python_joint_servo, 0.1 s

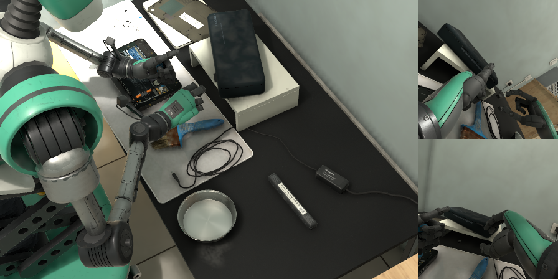R joints 29 23 -55 105 111 36 -69, 533 52 146, 57 48 -67, 79 -7 61, 32, tips 15 23 125, 24 70 125, 6 70 125, -10 40 66, -21 39 59. L joints 34 50 -52 81 23 45 105, 524 148 129, 14 -99 2, -99 -14 -2, 0, tips 67 -94 80, 23 -42 60, 6 -41 60, -12 -35 48, -29 -44 57. Torso joints 6. Camera 126 -988 1412, 24 56 -79, 88 -47 -6
right.servo_j([0.508, 0.407, -0.963, 1.834, 1.936, 0.630, -1.206])
right.gripper.move(0.032)
right.move_thumb(0.015, 0.023, 0.125)
right.move_index(0.024, 0.070, 0.125)
right.move_middle(0.006, 0.070, 0.125)
right.move_ring(-0.010, 0.040, 0.066)
right.move_little(-0.021, 0.039, 0.059)
left.servo_j([0.597, 0.869, -0.911, 1.422, 0.406, 0.777, 1.826])
left.gripper.move(0.000)
left.move_thumb(0.067, -0.094, 0.080)
left.move_index(0.023, -0.042, 0.060)
left.move_middle(0.006, -0.041, 0.060)
left.move_ring(-0.012, -0.035, 0.048)
left.move_little(-0.029, -0.044, 0.057)
torso.move(0.006)

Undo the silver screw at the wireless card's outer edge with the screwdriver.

right.servo_j([0.510, 0.406, -0.963, 1.835, 1.941, 0.630, -1.212])
right.move_thumb(0.015, 0.023, 0.124)
right.move_index(0.024, 0.069, 0.125)
left.servo_j([0.459, 0.781, -0.766, 1.458, 0.552, 0.711, 1.646])
left.move_thumb(0.065, -0.096, 0.079)
left.move_index(0.023, -0.045, 0.056)
left.move_middle(0.005, -0.044, 0.056)
left.move_ring(-0.012, -0.038, 0.047)
left.move_little(-0.029, -0.045, 0.057)
